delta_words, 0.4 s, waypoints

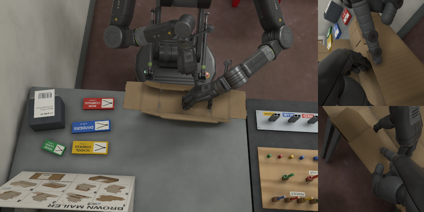R 152 1126 677, -5 98 18, 25 19 -95, 0, tips 26 83 88, 26 142 99, 6 40 64, -9 38 59, -21 37 54. L 190 1155 531, -6 97 -25, 99 4 -10, 85, tips 12 3 124, 19 -98 125, 4 -96 126, -12 -98 122, -28 -97 106. Base. Camera 1920, 3 91 41, 100 -3 0

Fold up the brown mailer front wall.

R left 1 down 3 away 8 tipnear 1 cw 1t500500500i500505493m500500500r500500500l501500501 L right 1 down 11 away 2 tipright 1 close 3t503497501i502502501m500500500r500500500l500499499 B500500500
